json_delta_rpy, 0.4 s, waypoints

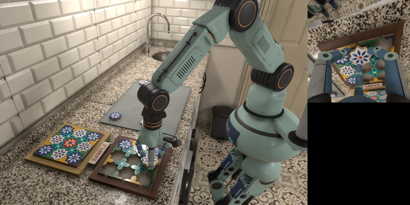R 479 266 51, 0 -1 -100, 88 47 -1, 48, tips 0 -31 146, 28 16 147, -28 16 147. Base. Camera 485 795 596, -1 -86 -51, -100 0 3

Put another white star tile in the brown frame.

{"arm": {"position": {"x": 0.0, "y": 0.0, "z": -5.0}, "grip": 0.23, "thumb": {"thumb_x": 0.0, "thumb_y": 8.2, "thumb_z": -2.7}, "index": {"index_x": -11.3, "index_y": -6.5, "index_z": -3.9}, "middle": {"middle_x": 10.4, "middle_y": -6.3, "middle_z": -3.8}}, "base": {"forward": -0.1, "left": 0.1, "turn_left": 0.0}}
